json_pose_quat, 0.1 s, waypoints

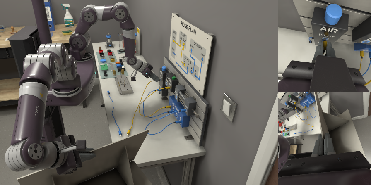R 223 -589 309, 49 61 -62, 36 -79 -49, 7. L 506 211 156, 71 15 -68, 21 -98 1, 13. Base. Camera 367 -1121 847, 2 86 -51, 100 -2 0
{"right": {"position": [0.223, -0.589, 0.309], "rotation": [0.308, -0.895, -0.098, -0.306], "gripper": 0.007}, "left": {"position": [0.506, 0.211, 0.156], "rotation": [0.040, -0.912, -0.099, -0.396], "gripper": 0.013}, "base": [0.000, 0.000, 0.000]}

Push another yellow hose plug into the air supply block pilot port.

{"right": {"position": [0.222, -0.588, 0.309], "rotation": [0.310, -0.894, -0.102, -0.306], "gripper": 0.000}, "left": {"position": [0.512, 0.213, 0.157], "rotation": [0.043, -0.913, -0.101, -0.393], "gripper": 0.000}, "base": [0.001, -0.001, 0.000]}
